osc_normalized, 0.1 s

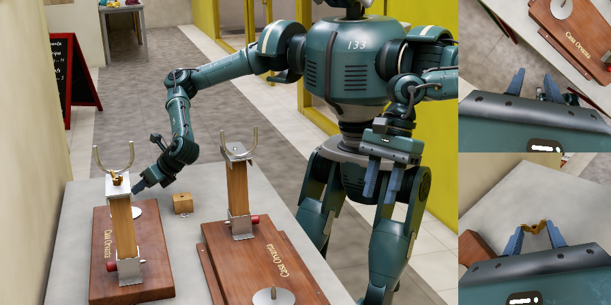R 441 -440 852, 14 -77 -62, -98 -18 0, 47. L 443 288 1006, 35 -6 -94, -17 -98 0, 40. Base. Camera 1373 740 1477, -70 -63 -34, -65 76 -6

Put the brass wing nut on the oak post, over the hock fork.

[-0.002, 0.010, -0.022, -0.003, 0.002, 0.000, 0.33, 0.000, 0.000, 0.000, 0.000, 0.000, 0.000, 0.28, 0.000, 0.000, 0.000]
